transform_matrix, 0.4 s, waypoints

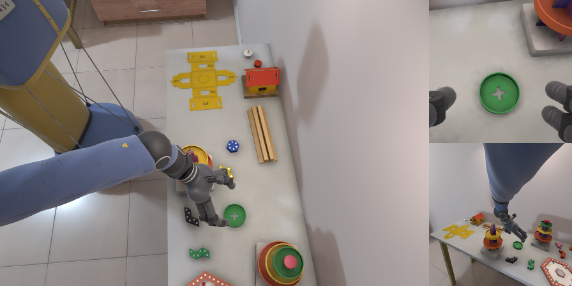R 895 -384 117, 58 -9 -81, -4 -100 9, 98, tips 0 -61 177, 15 59 178, -15 59 178. Base. Camera 930 -605 1038, -11 40 -91, 97 24 -2
matrix: 0.815 -0.037 0.578 0.895 0.021 -0.995 -0.093 -0.384 0.579 0.087 -0.811 0.117; gripper: 0.098; thumb: 0.000 -0.061 0.177; index: 0.015 0.059 0.178; middle: -0.015 0.059 0.178
base: 0.000 0.000 0.000

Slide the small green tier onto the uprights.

matrix: 0.814 -0.052 0.578 0.920 0.008 -0.995 -0.100 -0.392 0.581 0.086 -0.810 0.065; thumb: 0.000 -0.062 0.177
